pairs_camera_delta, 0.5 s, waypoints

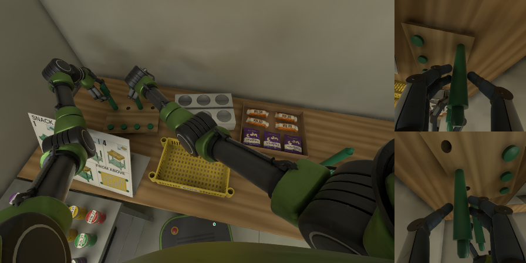R -310 -189 891, -48 30 82, -30 82 -48, 26, tips 0 -22 145, 12 22 147, -12 20 147. L -452 -185 888, 34 44 83, -12 -86 50, 27, tips 0 22 145, 12 -23 146, -12 -21 147. Base. Camera 812, 0 -50 -86

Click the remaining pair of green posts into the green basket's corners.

R: position x=+0 y=+0 z=+0 grip=-23 thumb thumb_x=+0 thumb_y=+33 thumb_z=-17 index index_x=+0 index_y=-27 index_z=-11 middle middle_x=+0 middle_y=-27 middle_z=-12 | L: position x=+0 y=+0 z=+0 grip=-6 thumb thumb_x=+0 thumb_y=-1 thumb_z=+0 index index_x=+0 index_y=+7 index_z=+0 middle middle_x=+0 middle_y=+2 middle_z=-1
